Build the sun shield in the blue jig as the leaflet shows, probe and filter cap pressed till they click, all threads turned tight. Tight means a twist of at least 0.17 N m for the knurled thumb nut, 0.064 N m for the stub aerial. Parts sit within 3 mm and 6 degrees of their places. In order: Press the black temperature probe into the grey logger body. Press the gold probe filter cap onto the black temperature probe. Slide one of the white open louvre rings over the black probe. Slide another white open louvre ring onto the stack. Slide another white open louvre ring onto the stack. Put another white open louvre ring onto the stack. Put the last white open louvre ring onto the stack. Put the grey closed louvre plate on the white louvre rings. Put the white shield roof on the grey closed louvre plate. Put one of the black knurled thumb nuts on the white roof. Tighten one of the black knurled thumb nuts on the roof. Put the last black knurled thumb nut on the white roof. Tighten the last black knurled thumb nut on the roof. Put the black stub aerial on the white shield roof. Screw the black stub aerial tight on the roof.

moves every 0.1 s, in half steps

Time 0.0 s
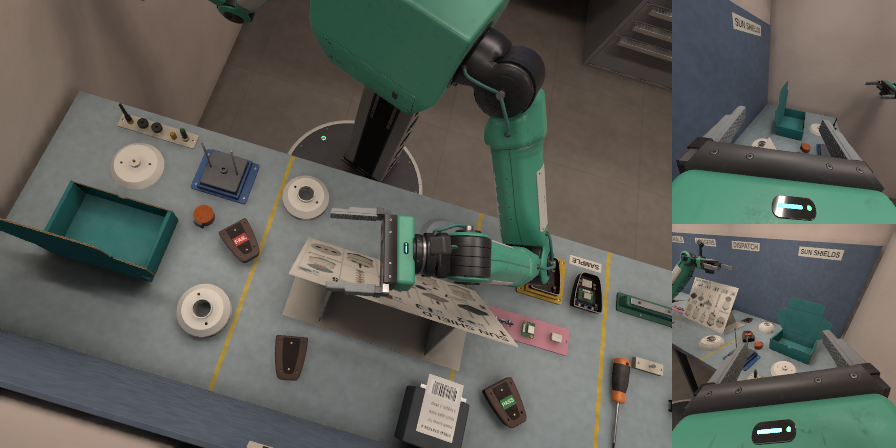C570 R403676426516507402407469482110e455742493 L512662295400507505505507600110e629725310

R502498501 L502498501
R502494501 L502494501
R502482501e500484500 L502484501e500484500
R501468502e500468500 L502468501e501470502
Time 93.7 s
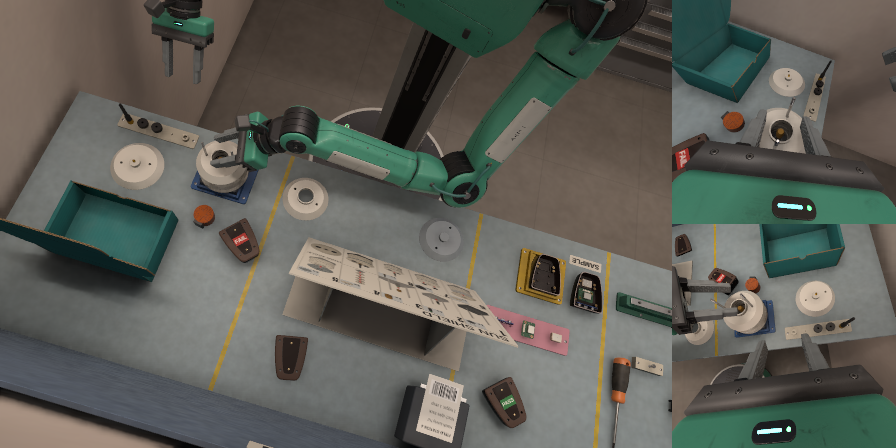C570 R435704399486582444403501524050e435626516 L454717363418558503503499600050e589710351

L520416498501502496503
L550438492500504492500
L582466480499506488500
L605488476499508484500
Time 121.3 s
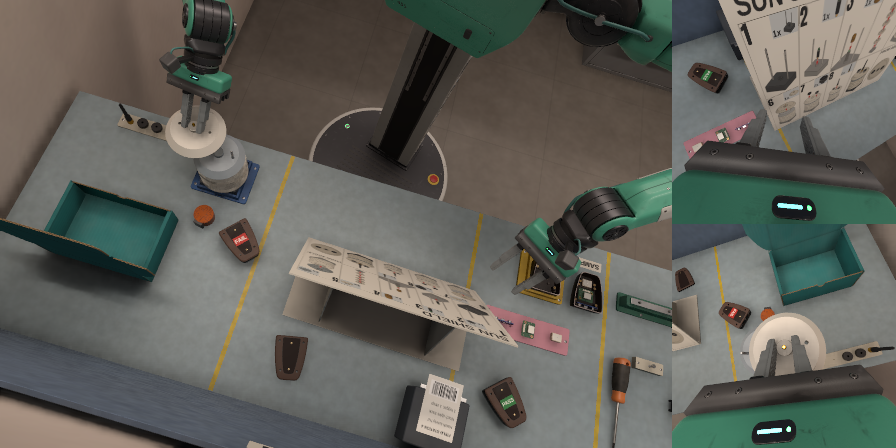C570 R444705368477580445407499538022e437680489 L604703293456582464437500577050e710625343

R558506464501500498500
R550504471
R536502481
R521500492
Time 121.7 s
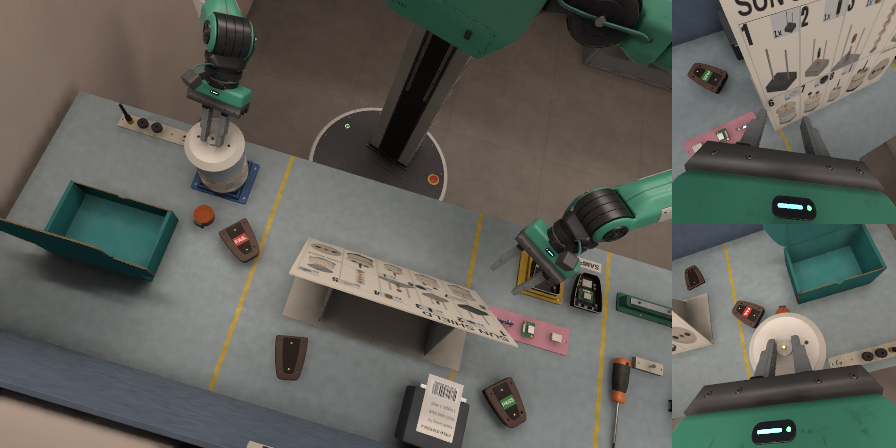C570 R454706362477581445407499538022e440688478 L604704293456582464437500577050e710625343

R506500498
R501508502
R499516502
R501518502
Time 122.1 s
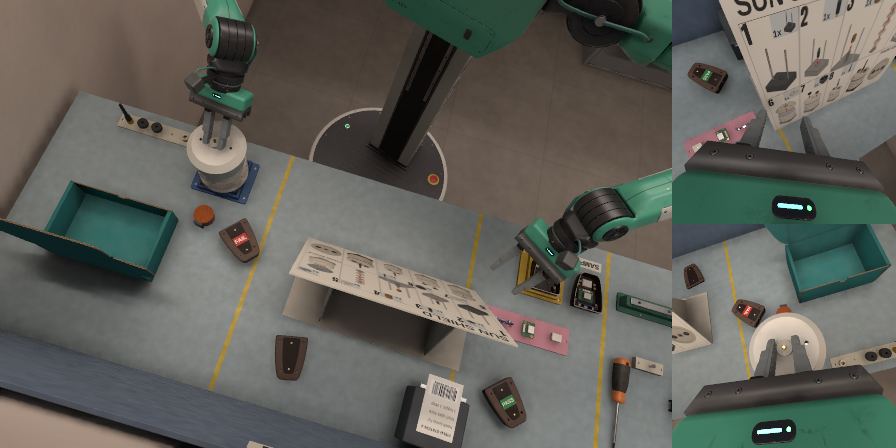C570 R454709362477581445407500538022e440689478 L604704293456582464437500577050e710625343

R501516502
R501510504
hold
hold
hold
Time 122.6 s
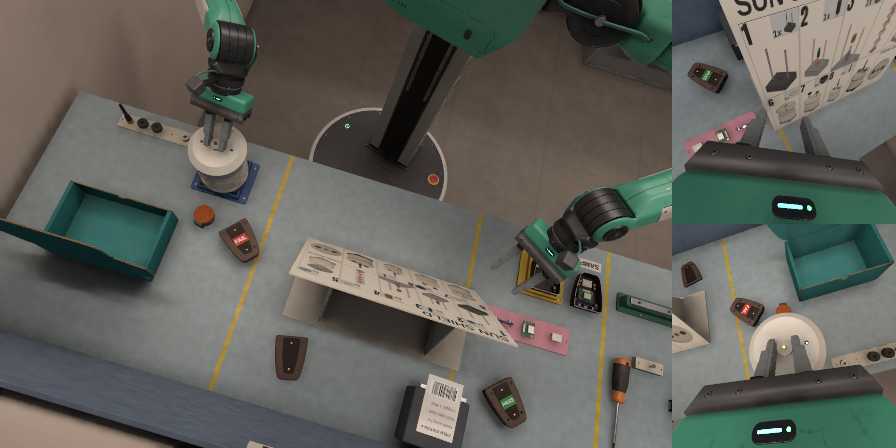C570 R454711362477581445407499538022e441689479 L604704293456582464437500577050e710625343

R501514502
R501526502
R501530502
R501522502
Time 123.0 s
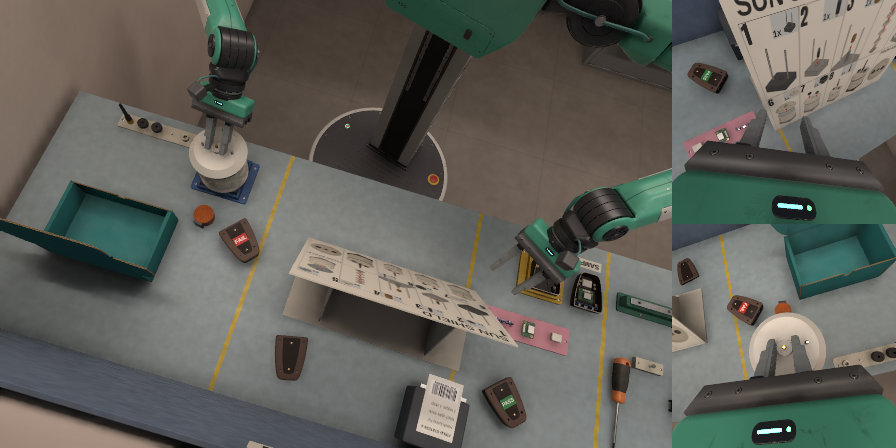C570 R454715362477581445407499538022e442691480 L604704293456582464437500577050e710625343

R501512502
hold
hold
R499506502502500499510
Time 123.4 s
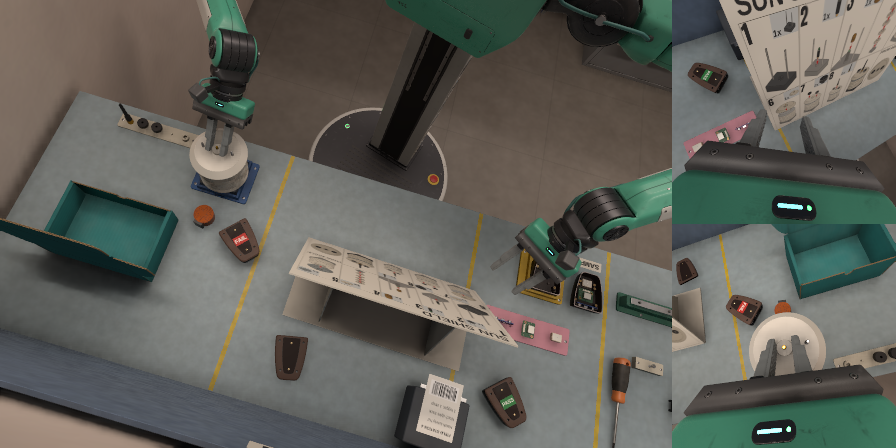C570 R454716362477580445407499538022e442691480 L604704293455582464437500577050e710625343

hold
hold
hold
R497500503
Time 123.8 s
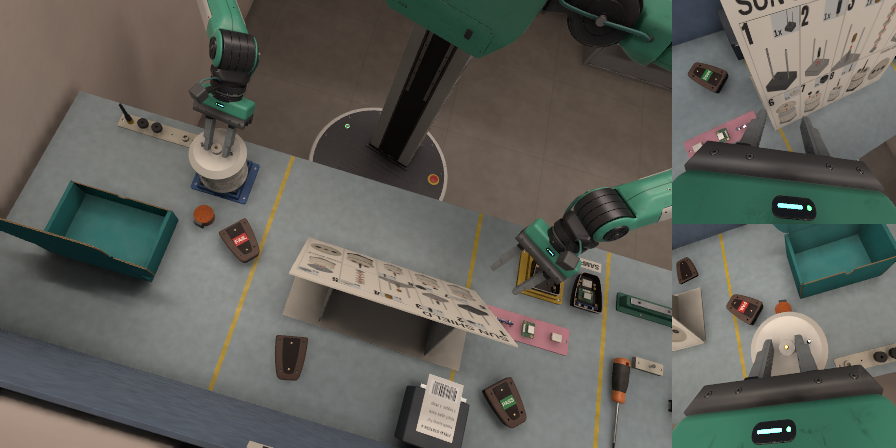C570 R454716362477580445407500538032e442691480 L604704293455582464437500577050e710625343

R494476502
R489450497502496499500
R474450481508484498500
R457472467513474496500
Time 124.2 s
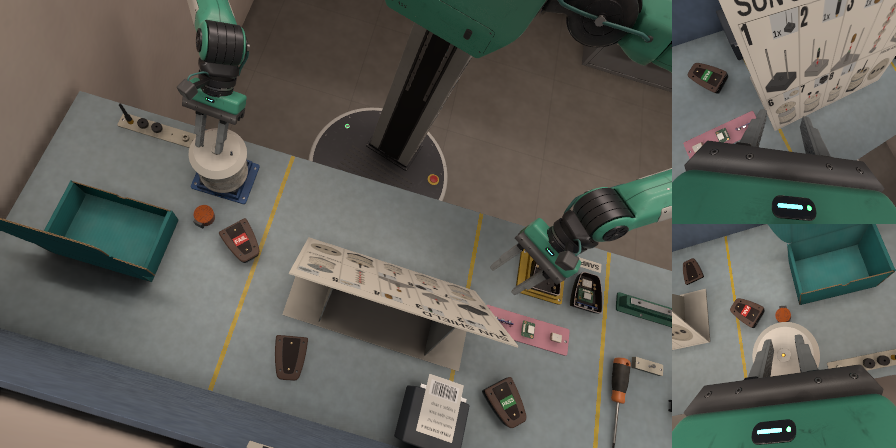C570 R450708359482583447405499531032e439688477 L604703293456582464437500577050e710625343

R444488456515468496500
R439498453517466495500
R437500456518466497500
R437502462518464497500
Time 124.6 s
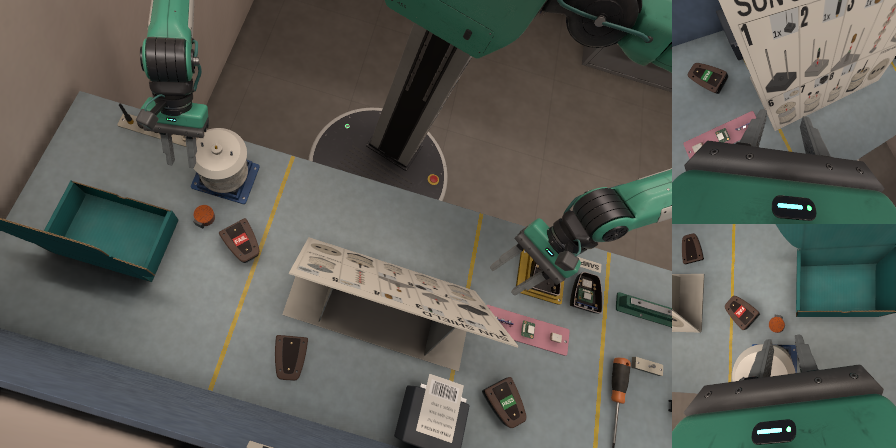C570 R437708350496590456400500508032e435682466 L603704293456582464437500577050e710625343

R441508476518464499500
R445514491517464501500
R450520508518466503500
R453528526518466505500
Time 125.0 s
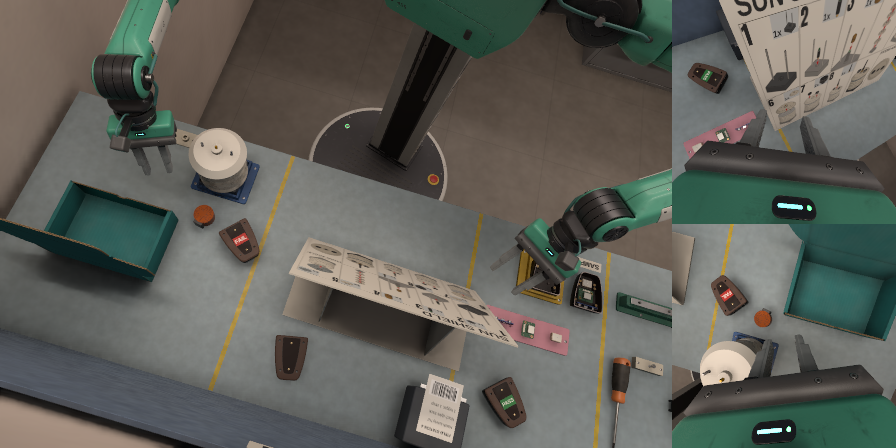C570 R426712348506595469402500482032e433678457 L604704293456582464437500577050e710624343

R457536546518466505500
R463542565516464506500
R468548582517466508500
R474554597517466508500
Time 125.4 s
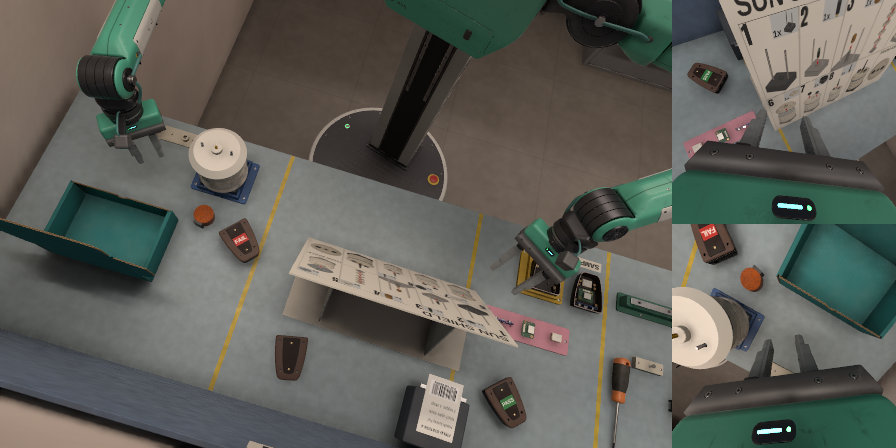C570 R418721362507598483409500458032e431675461 L603704293456582464437500577050e710624343

R476556603515468508500
R478558604515468508500
R480554602514470511500
R480550595514472511500
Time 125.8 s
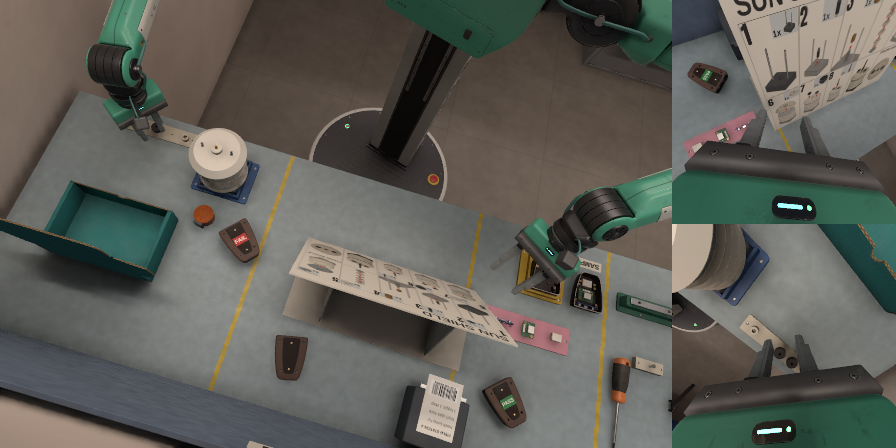C570 R413733384503600495421499439032e430672475 L603704293456582464437500577050e710624343

R483542578510476507500
R487530556507484504500
R496514528503492503500
R499502511
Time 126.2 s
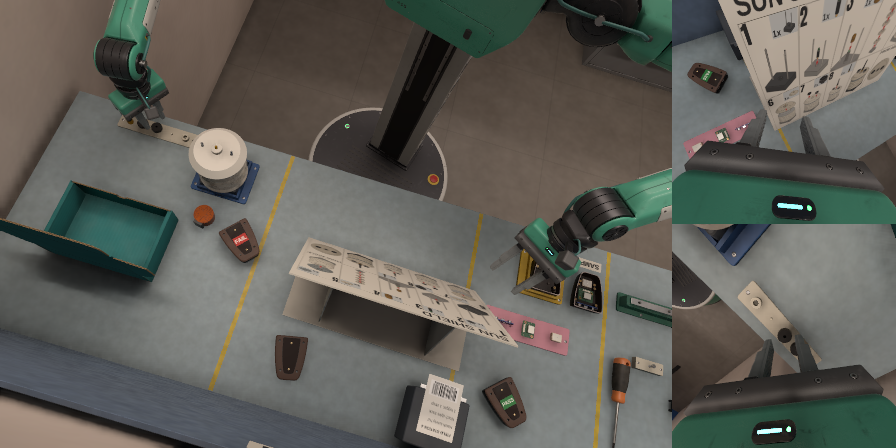C570 R411739393500600500428500431032e430669483 L603703293456582464437500577050e710625343

hold
R501498502500500500500
R501502502
R499520504
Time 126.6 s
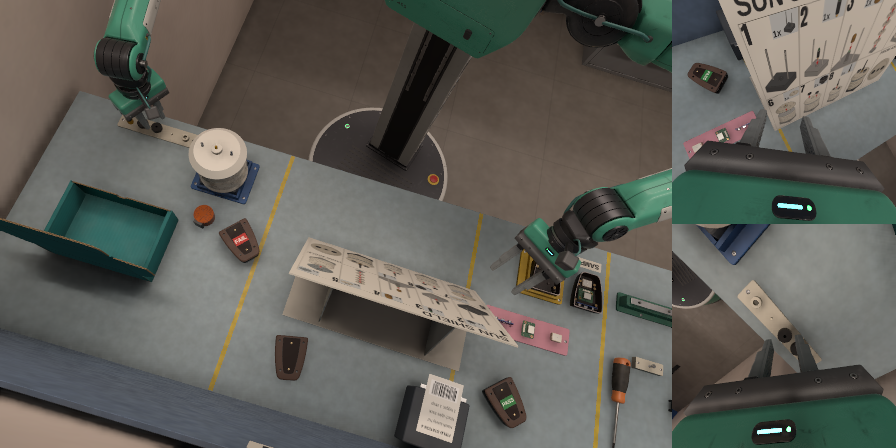C570 R411739393500600500428500431032e430669483 L603703293456582464437500577050e710625343

R496540507
R497546505
R499536504
R501518502
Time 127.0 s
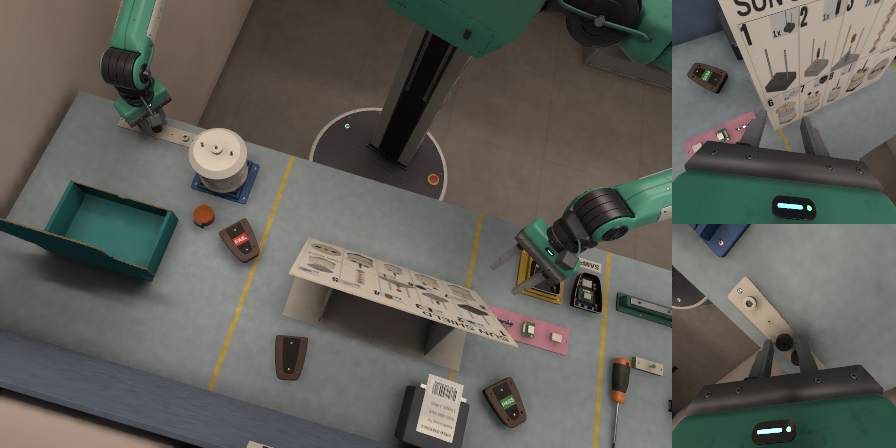C570 R410747394500600500428500431032e431672482 L603703293456582464437500577050e710625343

hold
R501500502
R501498502500500500468
hold
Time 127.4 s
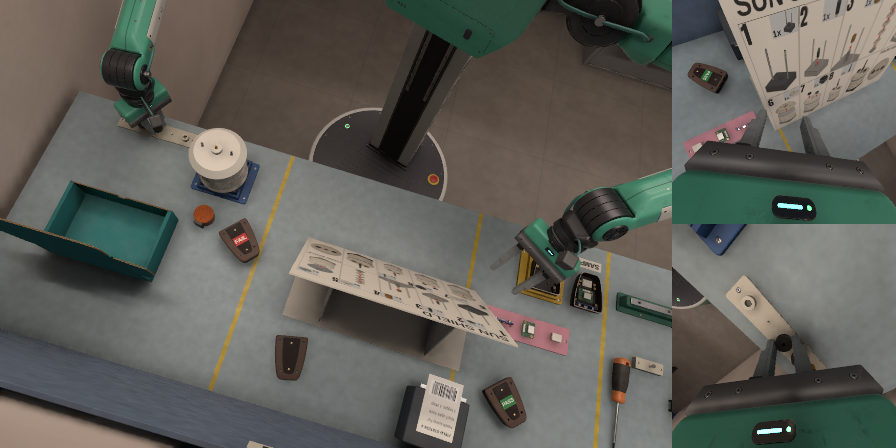C570 R410748394500600500428500431023e432673482 L603703293456582464437500577050e710625343

hold
hold
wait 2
R501472502
R502446499
